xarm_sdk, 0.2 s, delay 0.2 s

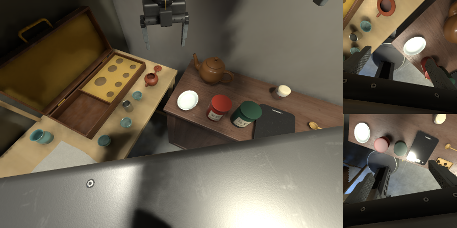R 364 -385 455, 0 0 -100, 0 -100 0, 110. L 526 -51 283, 0 0 -100, 0 -100 0, 110. Base. Head -9 63. Camera 115 -10 563, 45 -7 -89, -15 -99 0
right.set_servo_cartesian([364.4, -384.7, 455.2, -179.9, 0.2, -0.1])
right.set_gripper_position(850)
left.set_servo_cartesian([526.3, -51.4, 283.3, -180.0, 0.2, 0.0])
left.set_gripper_position(850)
base.move(0.0, 0.0, 0.0)
head.move(-8.5, 63.1)

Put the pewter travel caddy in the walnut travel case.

right.set_servo_cartesian([362.1, -384.1, 456.3, -180.0, 0.0, -0.1])
left.set_servo_cartesian([524.1, -50.7, 284.6, -180.0, 0.0, 0.0])
base.move(-0.6, 0.0, 4.7)
